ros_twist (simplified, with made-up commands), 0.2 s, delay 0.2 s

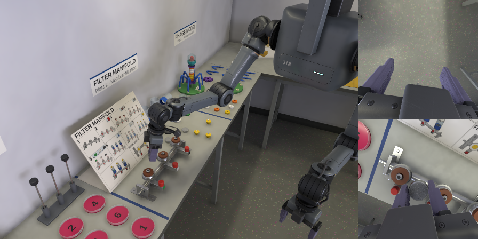R 649 -291 145, 16 -9 -98, -51 -86 0, 39. L 438 275 61, 0 0 -100, 0 -100 0, 94. Base. Camera 1116 437 904, -54 -63 -56, -76 65 0

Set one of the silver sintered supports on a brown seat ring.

right_twist: {linear: {x: 0.052, y: 0.032, z: -0.020}, angular: {x: -0.05, y: -0.01, z: 0.10}}
right_gripper: {position: 0.028}
left_twist: {linear: {x: 0.000, y: 0.000, z: 0.000}, angular: {x: 0.00, y: 0.00, z: 0.00}}
left_gripper: {position: 0.094}
cmd_vel: {linear: {x: 0.000, y: 0.000}, angular: {z: 0.00}}
